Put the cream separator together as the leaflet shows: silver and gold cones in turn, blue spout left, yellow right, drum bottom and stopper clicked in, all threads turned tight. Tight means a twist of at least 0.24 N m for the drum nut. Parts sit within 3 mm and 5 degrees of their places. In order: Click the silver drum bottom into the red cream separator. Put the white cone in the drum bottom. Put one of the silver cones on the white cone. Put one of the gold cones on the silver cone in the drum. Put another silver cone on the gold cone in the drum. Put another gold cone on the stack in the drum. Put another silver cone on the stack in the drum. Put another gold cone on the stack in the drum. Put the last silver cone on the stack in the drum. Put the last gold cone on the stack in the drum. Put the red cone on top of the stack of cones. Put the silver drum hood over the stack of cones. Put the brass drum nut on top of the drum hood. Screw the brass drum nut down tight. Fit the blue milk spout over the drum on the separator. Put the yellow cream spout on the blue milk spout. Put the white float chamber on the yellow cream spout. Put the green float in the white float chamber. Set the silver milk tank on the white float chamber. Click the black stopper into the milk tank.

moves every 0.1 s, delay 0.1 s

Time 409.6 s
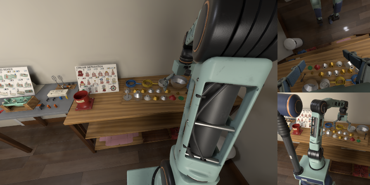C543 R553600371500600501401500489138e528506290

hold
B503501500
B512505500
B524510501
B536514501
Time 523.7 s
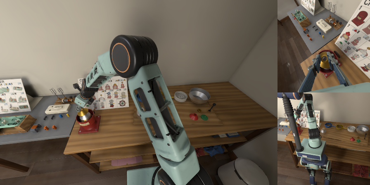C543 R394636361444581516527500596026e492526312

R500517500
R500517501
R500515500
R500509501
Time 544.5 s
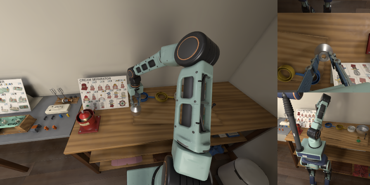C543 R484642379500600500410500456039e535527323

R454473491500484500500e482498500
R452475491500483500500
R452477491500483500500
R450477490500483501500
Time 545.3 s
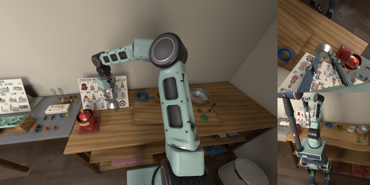C543 R442621371500600500443500418039e514530326

R450479491501483501500
R449480490501483501500
R449482490500482501500
R448484490500482500500
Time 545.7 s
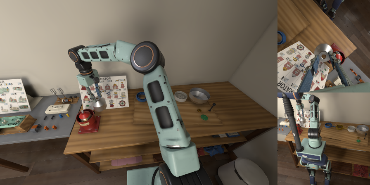C543 R420613366500600499467500406039e498537327

R447488490501482501500
R447495490501482501500
R452503491501484501500
R468513494501490501500
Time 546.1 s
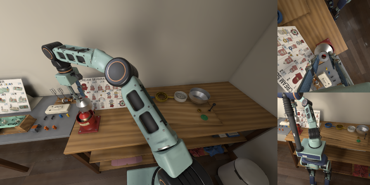C543 R398611362500600499493499400039e476549323

R484517497501495501500
R495511501500498501500
hold
hold
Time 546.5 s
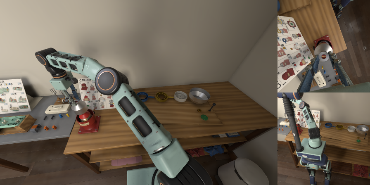C543 R393616361500600500498500400039e472553322

hold
hold
hold
R501510499e504503505
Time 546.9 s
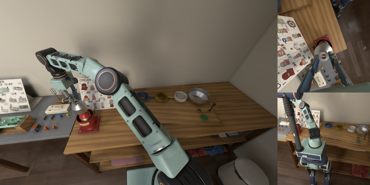C543 R393616361500600500497500400039e473553322

R502522499e506505509
R501533500
R500537500
R500536500
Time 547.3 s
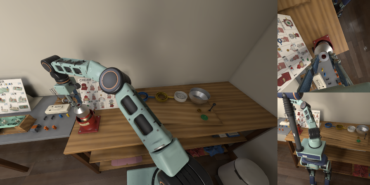C543 R394629361500600500497500400039e475556326

R501529500
R501522500
R500516500
R500512500
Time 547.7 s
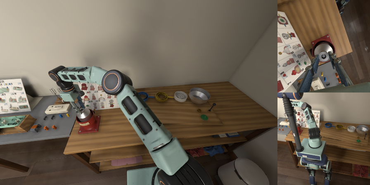C543 R394639361500600500497500400039e475559328

R500509500
R500505500
hold
hold
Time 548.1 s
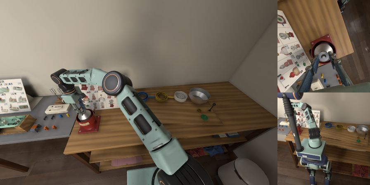C543 R394642361500600500497500400039e475560328

R500500499500500500519
hold
hold
hold
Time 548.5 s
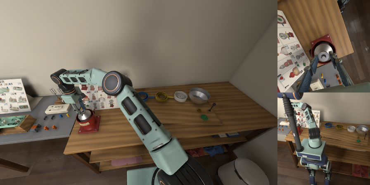C543 R394642361500600500497500400057e475560328

hold
hold
hold
hold
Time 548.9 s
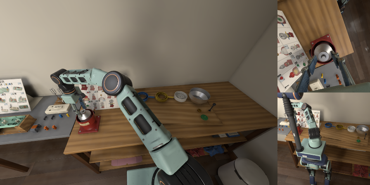C543 R394642361500600500497500400058e475560328

R506490501
R514481502500499500500
R530480505500498500500e531477509
R545486506500498500488e544473512
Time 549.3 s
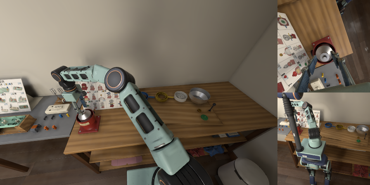C543 R400636362500600500499500400058e482554330

R553493508500498500500e549473510
R555498507499497500500e548476507
R554502507499497499500e545481505
R555505508499497499500
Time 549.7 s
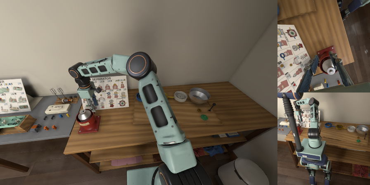C543 R424635365500600501503501400046e503542333

R554507508499497499500
R554508507499498500500
R553509507499498500500
R554509507500497499500e539492496
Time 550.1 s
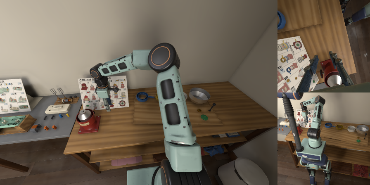C543 R447638369499600500507500400046e522536332

R553509507500497499500
R554509508500497499500
R554509507499497500500
R554510507499498500500
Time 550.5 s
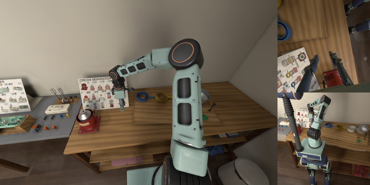C543 R471642372499600500511500401046e538533329

R554509508500498499500e534500491
R554509508500497499500
R553509507500497500500
R553509507500498500500
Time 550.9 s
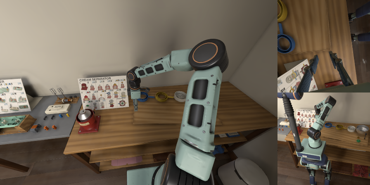C543 R494646375499600500515500401046e552533324

R553509507500497499500
R553509507500497499500e529506491
R553510508500498499500
R554510508500498500500
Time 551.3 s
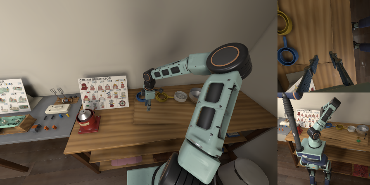C543 R518651379500600500519500402046e565535320

R553509508500497500500
R553509507500497499500
R553509507500497499500e525513490
R553509508500498500500
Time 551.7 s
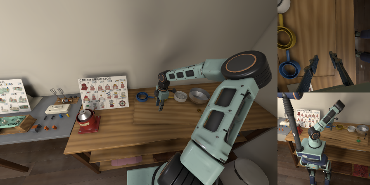C543 R541655382500600500524500403046e577540315

R554510508500498500500
R554510508500497500500
R553509508500497499500
R554509507501498499500e519517492
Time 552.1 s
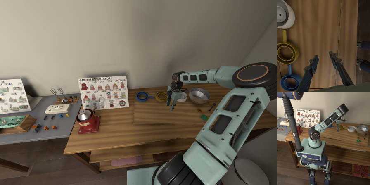C543 R565659386499600499528499404046e586546311

R553509507501498499500e519519493
R554509508500497499500
R554510509500497500500
R553510508501498500500
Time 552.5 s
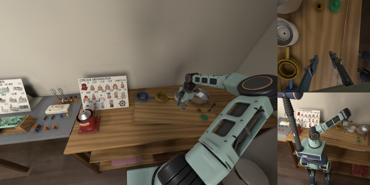C543 R588663389499600499531499405046e593556309

R553510507501498499500
R553510507501497499500e510526502
R553511508500497499500e508531505
R553512508500497499500
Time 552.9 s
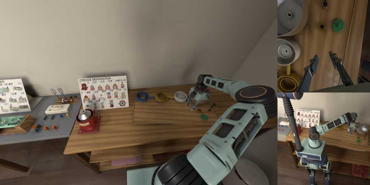C543 R612667392499600499535500406046e597568311

R551514509501497499500
R549515509501498499500
R538516506
R524515504501499499500
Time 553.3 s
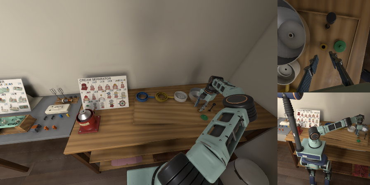C543 R631674395498600499538500407046e596583317

R510508503
R503502502
R500500501500500498500
R500500501
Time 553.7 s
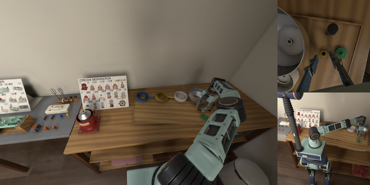C543 R634676395500600500539500408046e595586319

R500501501
R501506501
R502512501
R502513501
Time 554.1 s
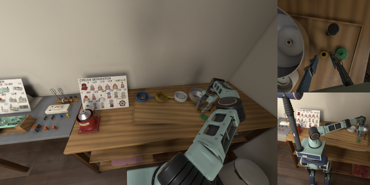C543 R635678396500600500539500408046e594588320

R501509501
R500505500
hold
hold
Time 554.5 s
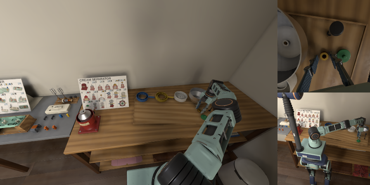C543 R635681396500600500539500408046e593590321

R501499500500500500460
R500500500500500500460
R500500500500500500460
R500500500500500500466
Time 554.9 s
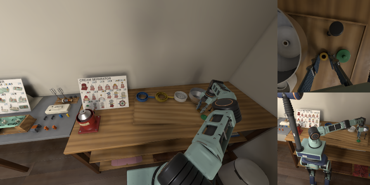C543 R635681396500600500539500408032e593590321

hold
hold
hold
hold
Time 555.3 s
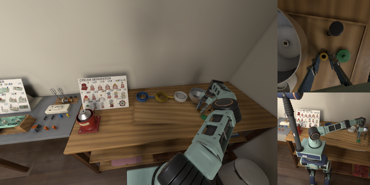C543 R635681396500600500539500408032e593590321

R496488499500499500500
R490477499500498500500
R477470496500495500500e511467483
R461472494500493501500
